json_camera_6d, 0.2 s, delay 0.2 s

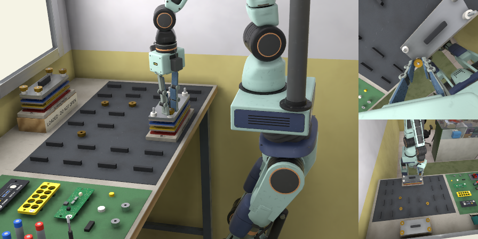R -29 -41 1712, 5 91 42, 70 -33 63, 26. Base. Camera 776, -5 -91 -41
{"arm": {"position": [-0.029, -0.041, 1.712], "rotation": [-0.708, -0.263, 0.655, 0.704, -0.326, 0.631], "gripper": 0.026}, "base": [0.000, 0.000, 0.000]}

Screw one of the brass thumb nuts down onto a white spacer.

{"arm": {"position": [-0.029, -0.040, 1.712], "rotation": [-0.411, -0.358, 0.838, 0.910, -0.205, 0.359], "gripper": 0.017}, "base": [0.000, 0.000, 0.000]}
